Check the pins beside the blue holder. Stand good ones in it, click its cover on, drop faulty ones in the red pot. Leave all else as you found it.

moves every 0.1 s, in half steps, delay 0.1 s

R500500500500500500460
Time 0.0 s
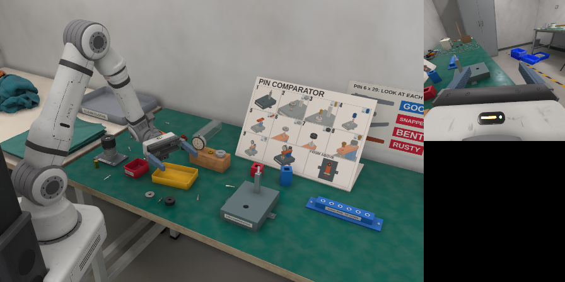C529 R477648489563507423423501437110e417559502

R502494501501498502460
R510486505504494505460
R517484509507490508464
R523488514508486512500
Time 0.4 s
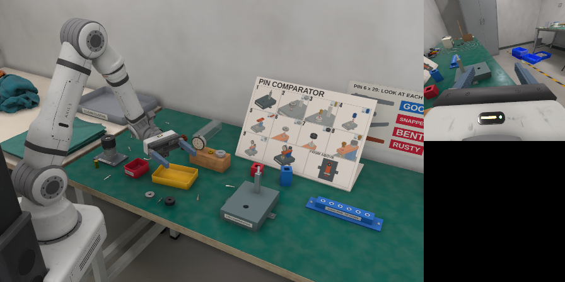C529 R479646490566511425425500434083e415557499

R530496518510482518500
R535502521513478521500
R539504524513476523500
R541508525515474523500
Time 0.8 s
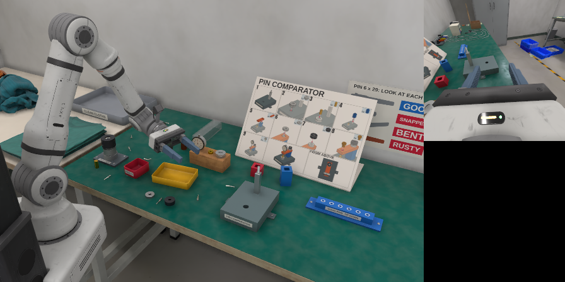C529 R486646494573527437436495424065e411552491

R542510527516474524500
R542510527516474524500
R542510527516474524500
R541514525516474524500
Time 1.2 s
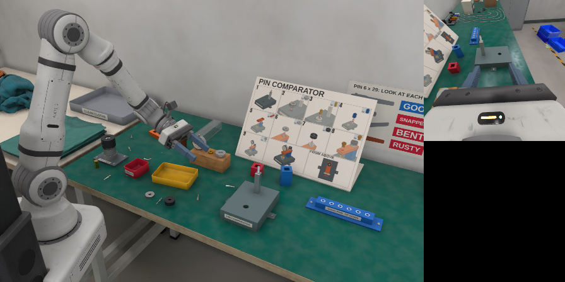C529 R494648499576544453450494414065e409550485

R539516526513474523500
R539516526513474523500
R535518525515476521500
R531518520514480519500
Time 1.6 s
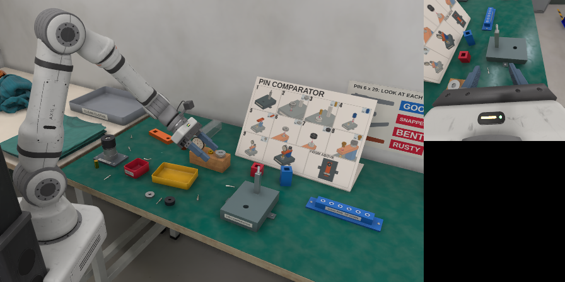C529 R503652505574562474469497405065e409548479

R522520516508484514500
R516522510505490509500
R508518506504494505500
R505510503503496503500
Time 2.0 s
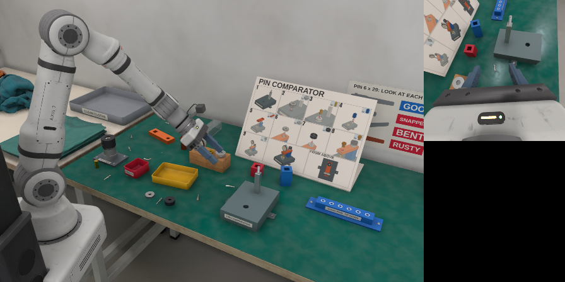C529 R507656508571569483477500403065e412549479

R502504501
hold
hold
hold
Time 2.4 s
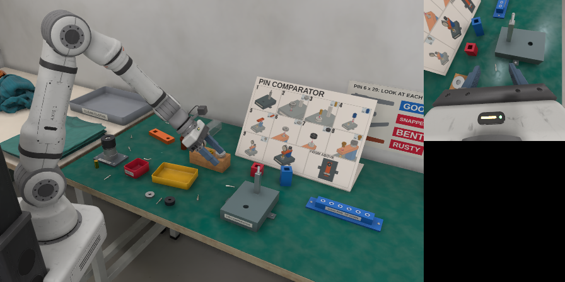C529 R507657508570569484478500402065e412549479

hold
R504512499500500500460
R510526497500500500460
R516538497500500500460
R520544496500500500466
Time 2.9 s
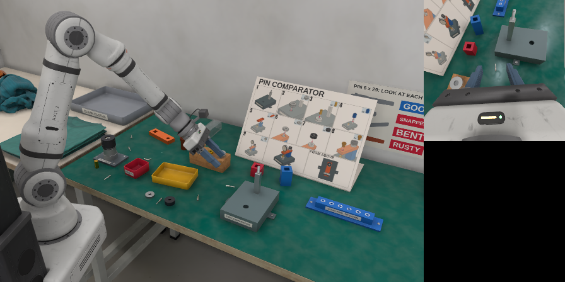C529 R509661507570569484478500402045e416551481

R524554495
R525560494
R524562495
R518558497500502500500
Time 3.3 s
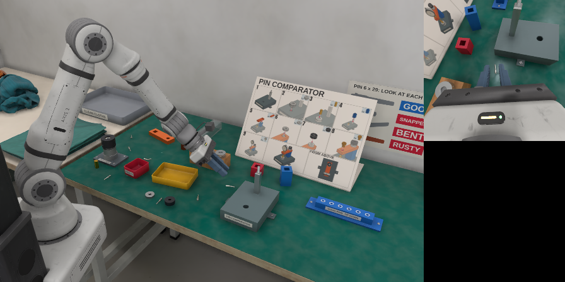C529 R514674506570569484478500403020e427557486

R510550499
R504540499500500500500
R499530498
R498522501
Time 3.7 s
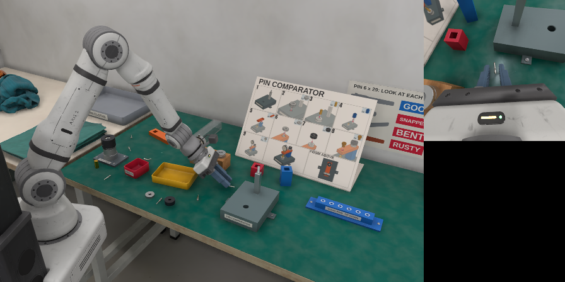C529 R515682506570569484477500403020e433562490

R498514501
hold
hold
R500508500501500504480
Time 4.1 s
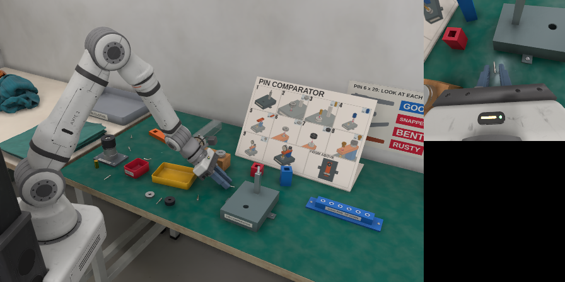C529 R515682506571568483477500403020e434562490

R500502500
hold
hold
hold
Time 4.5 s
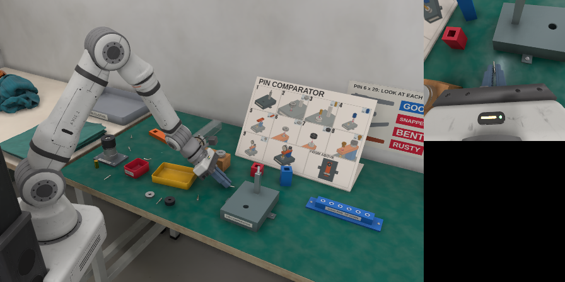C529 R515682506570569483477500403005e433562490

hold
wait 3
R501484502
R501464502
R504440499504502499500
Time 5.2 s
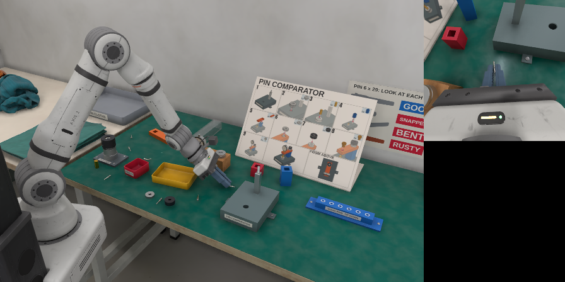C529 R515681506570570484477500403005e431560488

R510428497508508500500
R522426496515516502500
R534430494521524502500
R539444492525528501500
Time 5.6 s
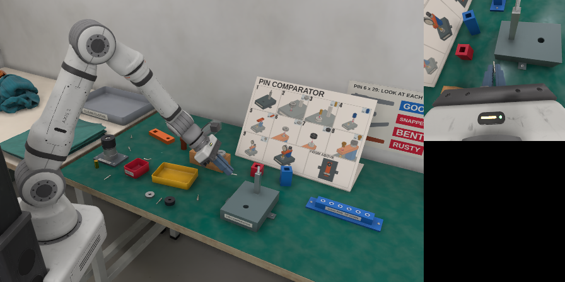C529 R518666506568571484469507405005e424554482

R541458492528528502500
R541470492528528502500
R541476492527528500500
R541482492527528500500
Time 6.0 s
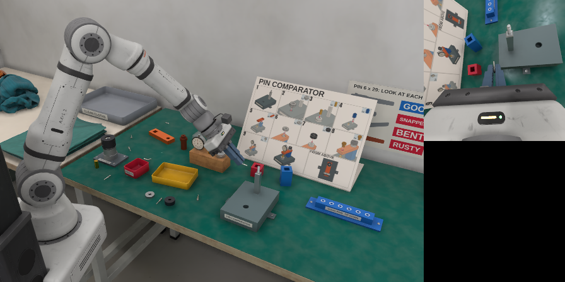C529 R526659504564575484453523415005e425554480

R543486491528528502500
R543488491528528502500
R543490491527528500500
R543492489527528500500
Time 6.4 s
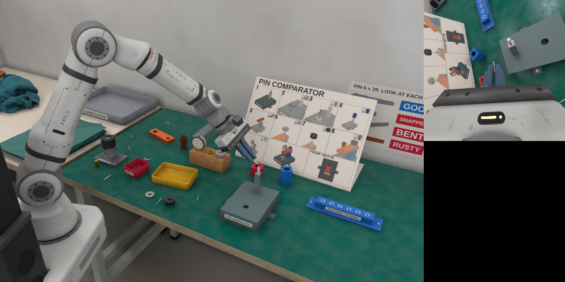C529 R535655503560579487437537432005e429556479

R545494489530528501500
R545494489530530501500
R545496489528530502500
R545496489528528502500
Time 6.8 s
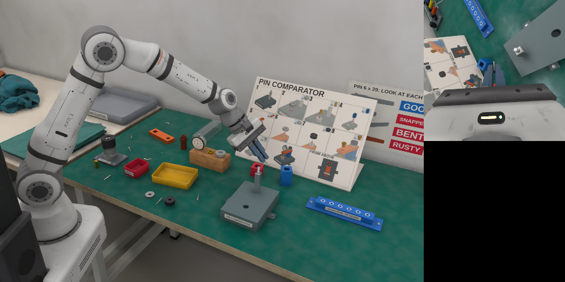C529 R545654500557582491423549460005e436560477

R546496486527528500500
R545494484527528500500
R545496484528528502500
R547496484528528502500
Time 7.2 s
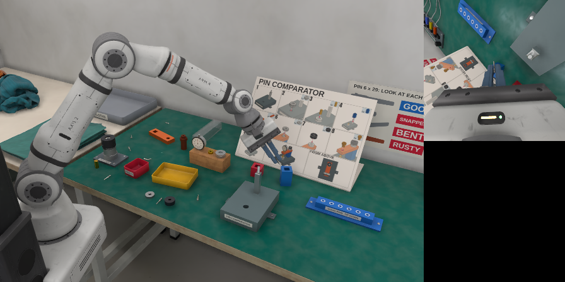C529 R555653497555584496417554487005e443564475

R549496483527528500500
R549494483527528500500
R549494481528528502500
R547496477528528502500
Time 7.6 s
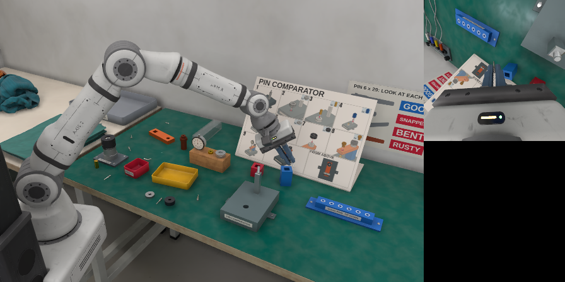C529 R565652494553585502416552515005e450569473

R549496477527528500500
R549494477529528500500
R551496474530528501500
R550496472528530502500
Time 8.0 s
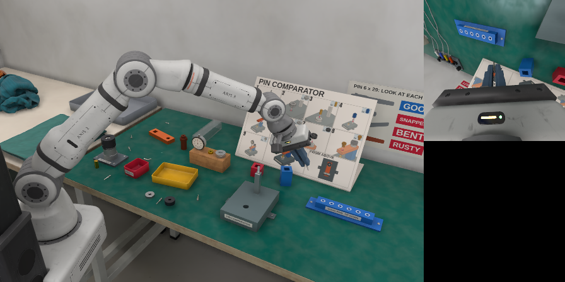C529 R575651489554584509422546542005e457575469

R550498472527530500500
R550498470527528500500
R552500465527528500500
R552504463528528502500
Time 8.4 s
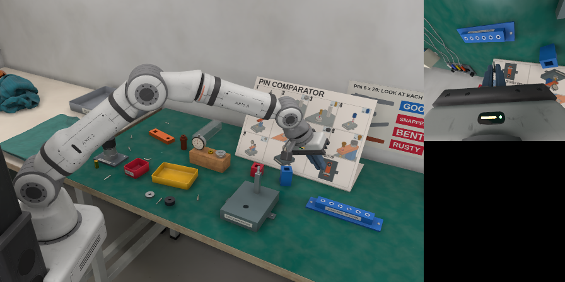C529 R586651483555583514432534566005e464583465

R552506465528528502500
R551510462527528500500
R550516460527528500500
R550526458527528500500
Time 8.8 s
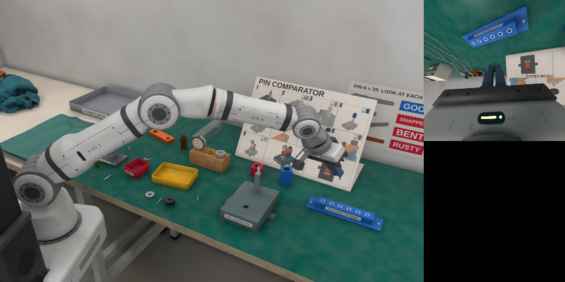C529 R596653475557580519448518583005e472595460

R548536458527528500500
R541550463523522501500
R531558472516516499500
R520552482510510499500
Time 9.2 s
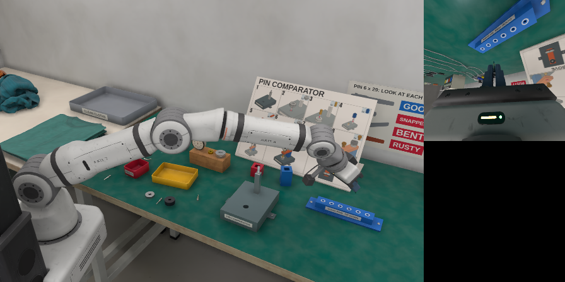C529 R606661467559577522463501593005e478610455

R508538493
R501522498500502500500
R500512500
R500504500
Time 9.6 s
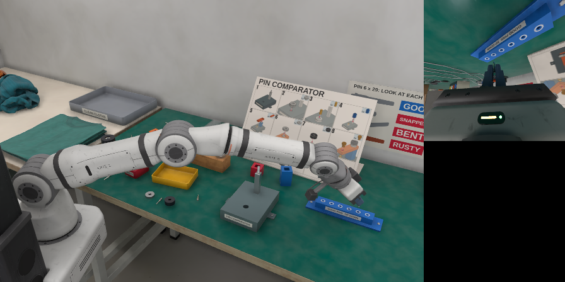C529 R607669465561576522467499594005e479613455

hold
hold
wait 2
R502506501
R503512503
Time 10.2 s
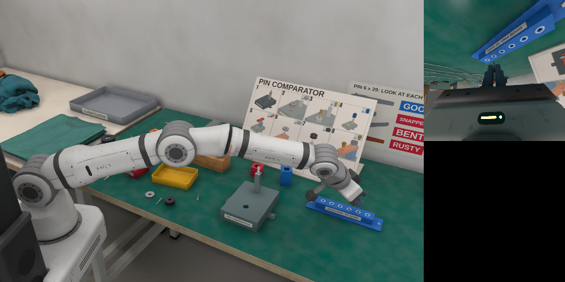C529 R608669465561576522467499594005e479613455

R502518501
R501516502
R500514500
R500510500
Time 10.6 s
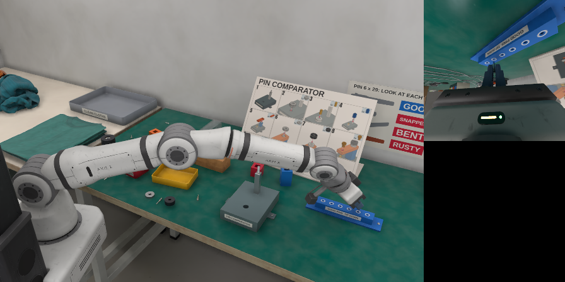C529 R608673466561576522467499594005e480615455

R500510500
R500510500
hold
R500502500
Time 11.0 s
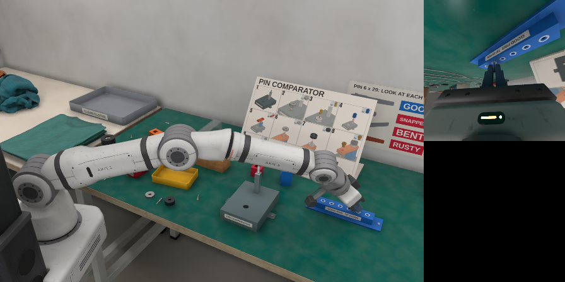C529 R608675466561576522467499594005e480616455

hold
hold
R500504500
R500506500
R500508500
